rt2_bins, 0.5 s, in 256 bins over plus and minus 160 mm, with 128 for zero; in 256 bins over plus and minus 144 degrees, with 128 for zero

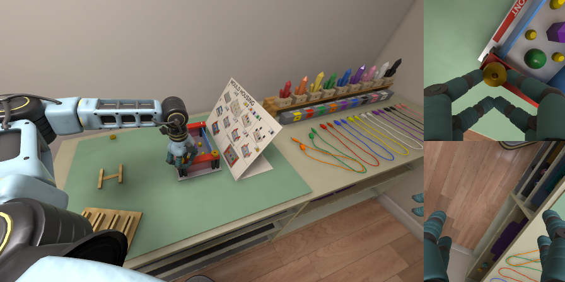R 431 -340 274, 0 0 -100, 24 97 0, 112, tips 19 -66 131, 19 66 131, -19 66 131, -19 -66 131. L 413 294 119, 1 1 -100, 98 -21 1, 22, tips 19 19 131, 19 -19 131, -19 -6 127, -19 6 127. Base. Head 27 45. Camera 125 36 603, 63 32 -71, 45 -89 0

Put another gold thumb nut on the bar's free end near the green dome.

0 128 128 128 128 128 128 0 128 128 128 128 128 128 128 128 128 128 128 128 119 141 128 128 128 72 238 128 128 128 128 128 128 128 128 128 128 128 128 128 128 128 128 128
